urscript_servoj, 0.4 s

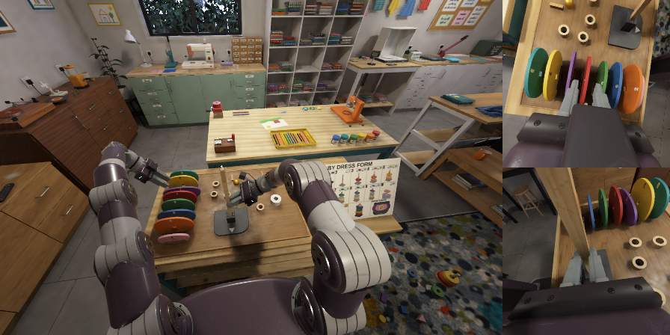R joints -3 15 60 68 -110 -62 -137, 457 18 166, 0 83 -56, 100 0 0, 15. L joints 24 74 -10 38 -150 -93 64, 593 307 195, 0 -54 -84, -100 0 1, 30. Torso joints 642. Base. Camera 25 -11 782, 71 -10 -69, -14 -99 0
servoj([-0.0545, 0.2616, 1.0388, 1.1933, -1.9173, -1.0737, -2.3930]) # right
rq_move(214) # right
servoj([0.4205, 1.2930, -0.1710, 0.6562, -2.6256, -1.6160, 1.1086]) # left
rq_move(174) # left
set_torso([0.642])
set_base([0.000, 0.000, 0.0000])

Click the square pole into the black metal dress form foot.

servoj([-0.0541, 0.2884, 1.0465, 1.1785, -1.9084, -1.0694, -2.4108]) # right
rq_move(255) # right
set_base([0.000, 0.000, 0.0001])
